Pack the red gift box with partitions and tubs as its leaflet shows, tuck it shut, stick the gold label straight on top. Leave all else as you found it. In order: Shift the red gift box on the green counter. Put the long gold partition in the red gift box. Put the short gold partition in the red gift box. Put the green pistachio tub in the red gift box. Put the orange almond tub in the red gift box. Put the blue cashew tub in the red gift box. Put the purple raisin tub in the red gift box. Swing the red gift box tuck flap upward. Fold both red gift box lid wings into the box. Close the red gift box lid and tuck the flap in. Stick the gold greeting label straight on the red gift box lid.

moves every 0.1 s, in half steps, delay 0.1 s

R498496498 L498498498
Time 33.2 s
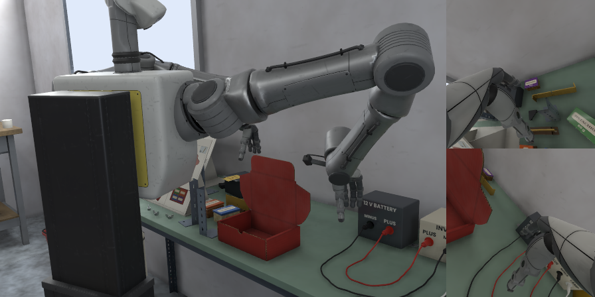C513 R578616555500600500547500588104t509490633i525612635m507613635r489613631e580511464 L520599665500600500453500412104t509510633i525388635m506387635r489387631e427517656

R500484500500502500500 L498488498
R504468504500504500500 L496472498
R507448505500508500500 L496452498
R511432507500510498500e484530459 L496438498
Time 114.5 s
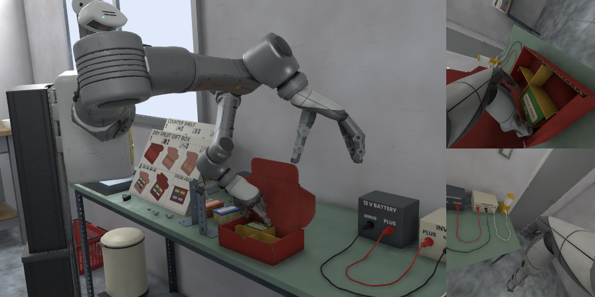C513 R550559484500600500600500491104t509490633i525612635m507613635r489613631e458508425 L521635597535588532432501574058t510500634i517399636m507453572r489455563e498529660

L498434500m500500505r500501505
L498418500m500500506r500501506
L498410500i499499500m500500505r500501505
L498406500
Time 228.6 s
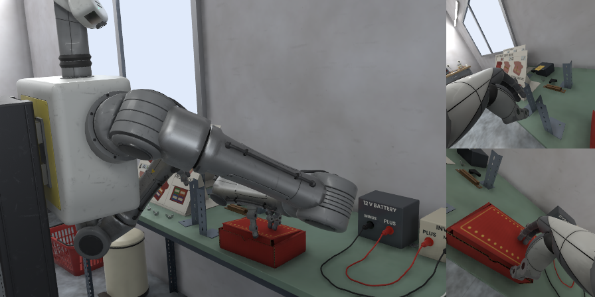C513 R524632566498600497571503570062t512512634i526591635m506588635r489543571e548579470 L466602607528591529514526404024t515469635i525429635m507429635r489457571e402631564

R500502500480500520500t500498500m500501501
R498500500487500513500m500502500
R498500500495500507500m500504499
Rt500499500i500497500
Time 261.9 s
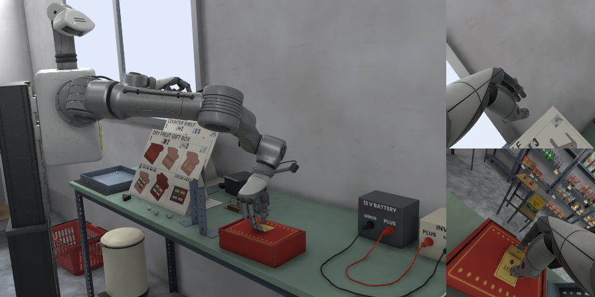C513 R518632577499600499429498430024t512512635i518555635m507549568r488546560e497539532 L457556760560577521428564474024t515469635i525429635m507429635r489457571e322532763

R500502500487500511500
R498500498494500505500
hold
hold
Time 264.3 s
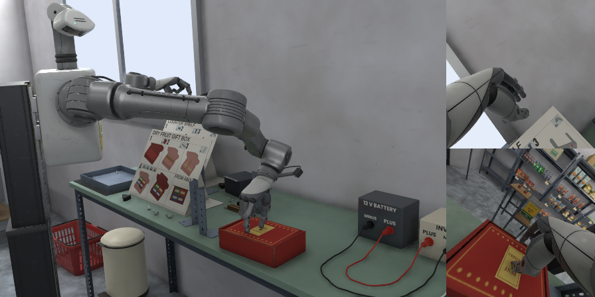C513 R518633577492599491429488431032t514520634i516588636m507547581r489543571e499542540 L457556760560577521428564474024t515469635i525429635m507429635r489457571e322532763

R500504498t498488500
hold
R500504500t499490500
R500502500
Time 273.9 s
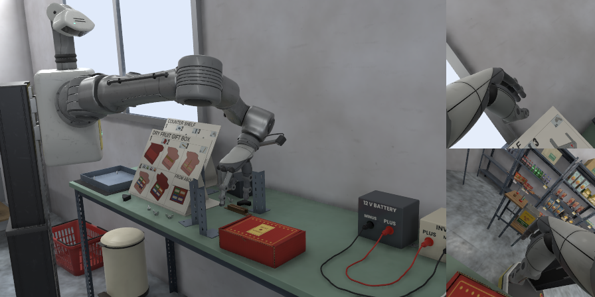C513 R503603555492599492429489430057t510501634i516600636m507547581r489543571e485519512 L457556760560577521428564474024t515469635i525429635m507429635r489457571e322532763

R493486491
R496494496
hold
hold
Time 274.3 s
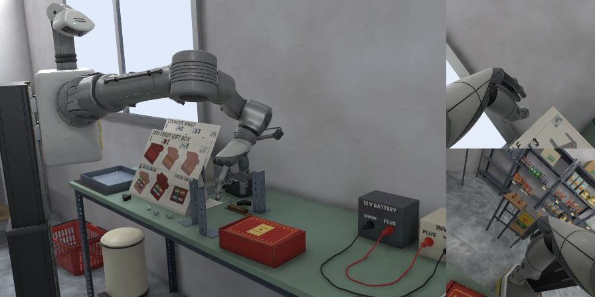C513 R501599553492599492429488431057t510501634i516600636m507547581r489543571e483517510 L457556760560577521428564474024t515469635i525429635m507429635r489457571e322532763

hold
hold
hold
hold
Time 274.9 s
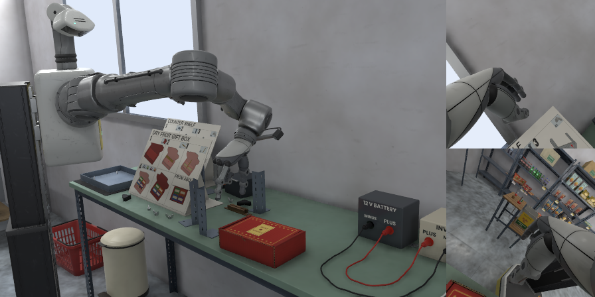C513 R501599553491599491429488431057t510501634i516600636m507547581r489543571e483517510 L457556760560577521428564474024t515469635i525429635m507429635r489457571e322532763

done
